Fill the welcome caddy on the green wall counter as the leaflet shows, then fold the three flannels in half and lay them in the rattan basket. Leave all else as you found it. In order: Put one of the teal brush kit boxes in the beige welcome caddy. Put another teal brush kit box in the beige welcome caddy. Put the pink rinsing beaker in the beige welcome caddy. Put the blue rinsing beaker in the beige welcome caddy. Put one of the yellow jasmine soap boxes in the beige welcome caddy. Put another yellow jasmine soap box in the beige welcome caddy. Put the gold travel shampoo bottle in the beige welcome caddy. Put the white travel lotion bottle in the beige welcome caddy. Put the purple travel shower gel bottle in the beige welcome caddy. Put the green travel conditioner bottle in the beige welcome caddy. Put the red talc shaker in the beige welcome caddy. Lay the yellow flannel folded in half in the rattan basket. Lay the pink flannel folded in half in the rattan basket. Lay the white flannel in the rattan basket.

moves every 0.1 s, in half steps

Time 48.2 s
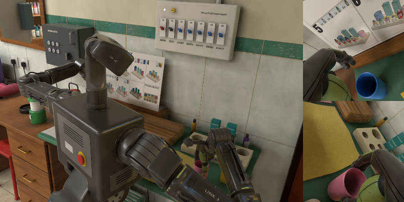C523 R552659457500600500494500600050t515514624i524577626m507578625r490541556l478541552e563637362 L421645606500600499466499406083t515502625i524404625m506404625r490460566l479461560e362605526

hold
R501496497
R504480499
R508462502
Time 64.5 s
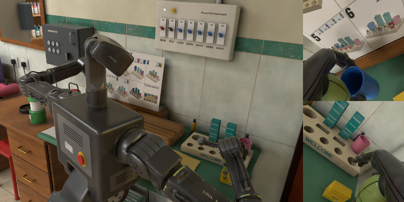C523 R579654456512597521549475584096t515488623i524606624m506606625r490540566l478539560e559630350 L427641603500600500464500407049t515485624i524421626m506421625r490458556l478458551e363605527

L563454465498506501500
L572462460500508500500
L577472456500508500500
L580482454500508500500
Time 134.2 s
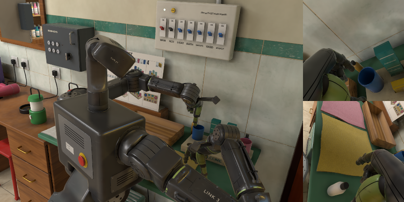C523 R542649440500600500454500589072t515488623i515605623m507543574r490540566l479539559e561625350 L555637517509598515467517407041t515491625i516413626m506456585r490460566l479461559e479597531

Lt500522499i507479499m499454546
Lt500518498i506485498m501442532
Li504492498m502459512
Lm502478501
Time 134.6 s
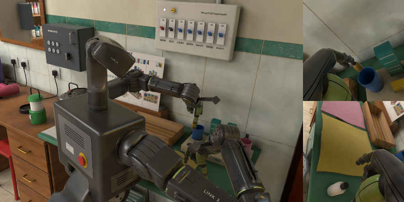C523 R542649440500600500454500589072t515488623i515605623m507543574r490540566l479539559e561625350 L555637517509598515466517407096t515511623i523395625m506400625r490460566l479461559e479597531

hold
hold
hold
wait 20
L497498502t500485502i500511501m500510500
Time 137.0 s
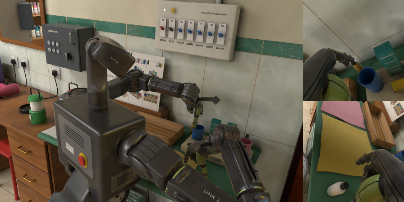C523 R542649440500600500454500589072t515488623i515605623m507543574r490540566l479539559e561625350 L555637517509598515467517407096t515511623i524395625m507394626r490460566l479461559e479597531

L497498507499498498500t500484502i500512501m500512500
L498500511t500486500i500512500m500511499
L498500511500498500500t500491500i500510500m500511500
L498500511500498500500t500490500i500511500m500512500
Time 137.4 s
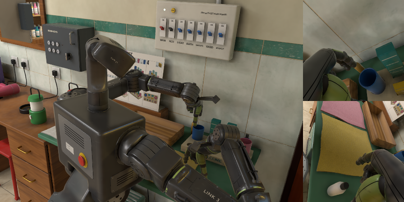C523 R542649440500600500454500589072t515488623i515605623m507543574r490540566l479539559e561625350 L555637519509598515468517407067t515493625i524412626m507410625r490460566l479461559e478597532

L498500511500496500500t500487500i500511500m500512500
L496502512t500489500i500511500m500512500
L498502511499498498500t500491500i500512500m500512500
L498500511499498498500t500502500i500501500m500501500
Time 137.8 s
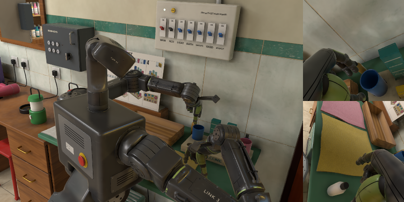C523 R542649440500600500454500589072t515488623i515605623m507543574r490540566l479539559e561625350 L555638521509599515470517406039t515480625i524427626m507426625r490460566l479461559e478598532

L498500511t500496499i500503499m500502499r500500499l500500499
L498500511500498500500i500504500m500505500r500499500l500500501
L496500512500496500500i500505500m500505500l500500501
L498500511t500497500i500503500m500504500r500500501
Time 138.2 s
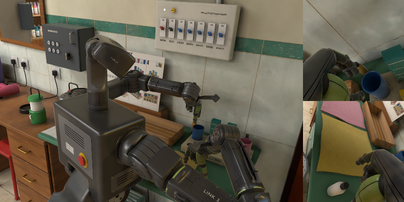C523 R542649440500600500454500589072t515488623i515605623m507543574r490540566l479539559e561625350 L555638524509599515472517405033t515477624i524430625m507429625r490459566l479461560e477598533

L498500511499498498500t500496500r500500499l500500499
L498500511499498498500t500500501r500501500l500500499
L498500511t500498500i500502500m500502500
L498502511500498500500t500501500i501500500m500501500r500500501
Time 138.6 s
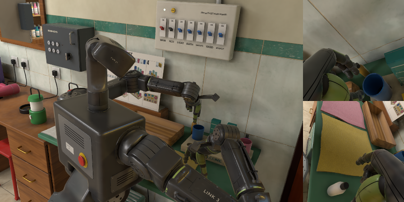C523 R542649440500600500454500589072t515488623i515605623m507543574r490540566l479539559e561625350 L556639526509599514473516405029t515475624i524431625m507431625r490460566l478461559e477599533

L498502511500496500500i500499500
L498500511i500499500
L498498511499498498500
L496500512499498498500
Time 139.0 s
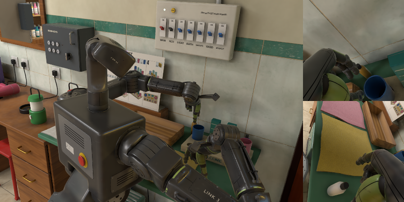C523 R542649440500600500454500589072t515488623i515605623m507543574r490540566l479539559e561625350 L556639529509599514475516404030t515476624i524430625m507431625r490460566l478461559e476599534

L496500512
L498500511500498500500
L498500511500496500500
L499500510
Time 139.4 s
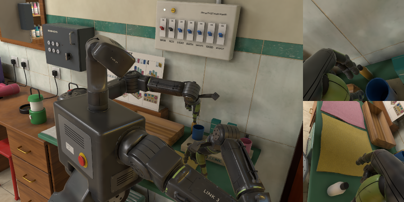C523 R542649440500600500454500589072t515488623i515605623m507543574r490540566l479539559e561625350 L556640531508599514477516404030t515476624i524430625m507431625r490460566l478461559e476600534

L498500511499498498500
L498500511499496498500
L498500511
L498500511500498500500
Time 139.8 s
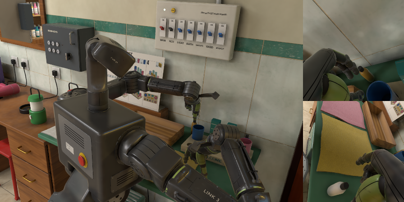C523 R542649440500600500454500589072t515488623i515605623m507543574r490540566l479539559e561625350 L556641534509599514479515403030t515476624i524430625m507431625r490460566l478461559e476600535

L496500512500498500500
L498502511500498500500e502496499
L498502511499498498500
L498500511499498498500
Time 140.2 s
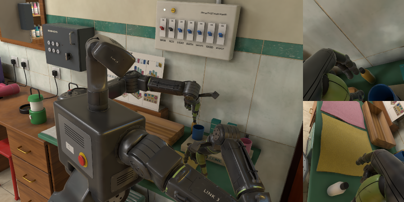C523 R542649440500600500454500589072t515488623i515605623m507543574r490540566l479539559e560625349 L556641536509599513481515403030t515476624i524430625m507431625r490460566l478461559e475600535

L498500511
L498500511500498500500
L497500509500496500500
L498500511
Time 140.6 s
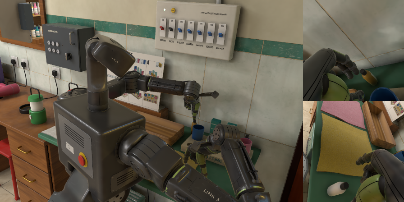C523 R542649440500600500454500589072t515488623i515605623m507543574r490540566l479539559e560625349 L556642539508599513483515403030t515476624i524430625m507431625r490460566l478461559e475600535

L498500511499498498500
L498500511499498498500
L498500511500498500500
L498500511500496500500
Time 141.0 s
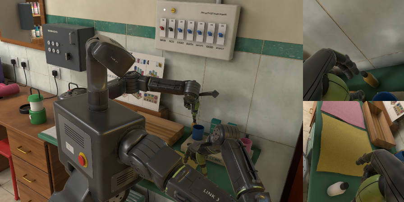C523 R542649440500600500454500589072t515488623i515605623m507543574r490540566l479539559e560625349 L556642541508599513484514402030t515476624i524430625m507431625r490460566l478461559e475601535

L498500511
L498500511499498498500
L498500511499498498500
L498502511
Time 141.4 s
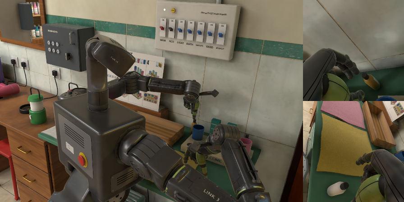C523 R542649440500600500454500589072t515488623i515605623m507543574r490540566l479539559e560625349 L557643543509599512486514402030t515476624i524430625m507431625r490460566l478461559e475601536

L498502511500498500500
L498502511
L499502510500498500500
L499502510
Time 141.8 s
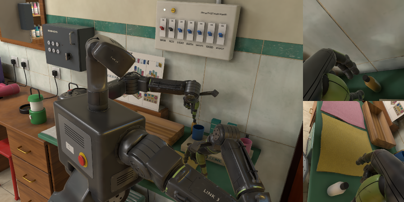C523 R542649440500600500454500589072t515488623i515605623m507543574r490540566l479539559e560625349 L557644546508599512488513402030t515476624i524430625m507431625r490460566l478461559e475602536

L499502510
L499502510
L501504509
L501504509
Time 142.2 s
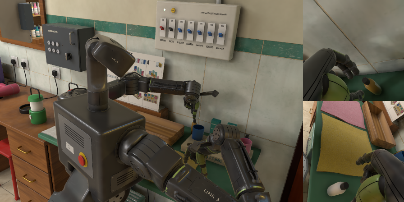C523 R542649440500600500454500589072t515488623i515605623m507543574r490540566l479539559e560625349 L558645548508599512488513402030t515476624i524430625m507431625r490460566l478461559e475602536

L501504509
L501504509
L500504507
L500504507
